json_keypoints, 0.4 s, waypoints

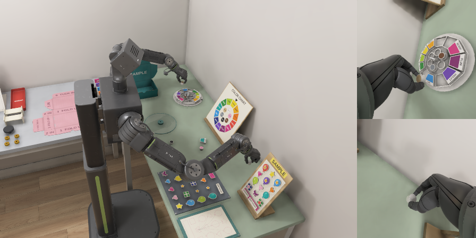R 669 -245 65, 0 0 -100, 100 0 0, 9, tips 13 23 104, 13 52 105, 5 38 53, -8 36 47, -19 35 43. L 521 525 87, 16 26 -95, -85 53 1, 9, tips 13 -25 104, 13 -54 105, 6 -38 53, -8 -35 48, -18 -34 44. Base. Camera -49 -1219 1265, 24 74 -64, 96 -27 5
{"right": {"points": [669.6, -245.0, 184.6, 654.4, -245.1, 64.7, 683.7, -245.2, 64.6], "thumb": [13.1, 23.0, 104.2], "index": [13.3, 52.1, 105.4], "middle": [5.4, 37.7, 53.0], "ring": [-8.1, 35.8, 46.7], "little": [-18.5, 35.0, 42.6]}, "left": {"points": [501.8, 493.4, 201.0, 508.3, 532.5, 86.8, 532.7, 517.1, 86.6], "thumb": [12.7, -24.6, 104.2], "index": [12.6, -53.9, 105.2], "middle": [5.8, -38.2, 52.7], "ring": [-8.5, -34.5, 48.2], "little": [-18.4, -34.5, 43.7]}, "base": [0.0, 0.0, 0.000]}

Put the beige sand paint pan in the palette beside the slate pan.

{"right": {"points": [669.9, -245.3, 184.3, 659.3, -245.4, 64.3, 679.3, -245.5, 64.2], "thumb": [13.8, 34.0, 101.3], "index": [15.0, 40.9, 102.1], "middle": [5.3, 37.8, 53.0], "ring": [-8.1, 36.0, 46.5], "little": [-18.1, 34.3, 43.2]}, "left": {"points": [540.0, 456.8, 154.4, 566.6, 484.2, 40.2, 577.1, 467.2, 40.3], "thumb": [13.7, -35.8, 101.1], "index": [14.3, -42.8, 102.0], "middle": [5.8, -38.2, 52.6], "ring": [-8.5, -35.5, 47.2], "little": [-18.3, -35.0, 43.3]}, "base": [-0.1, 0.0, 0.000]}
